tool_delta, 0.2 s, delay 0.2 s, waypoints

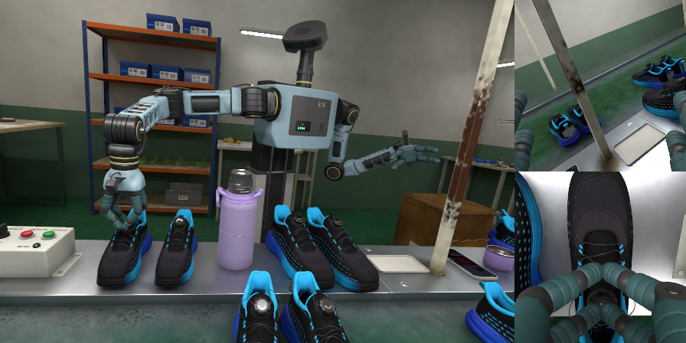R -294 285 614, -1 100 1, -99 -1 -14, 0, tips 19 -5 131, 19 8 131, -19 7 129, -19 -5 129. L 552 114 928, -34 6 -94, -88 33 33, 112, tips 19 66 131, 19 -66 131, -19 -66 131, -19 66 131. Base. Camera 399, 2 21 98, 100 -9 0

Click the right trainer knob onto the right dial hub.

R502502494501502501501t500503499i500495498m500496500r500502500 L502500504500500500500 B500500500
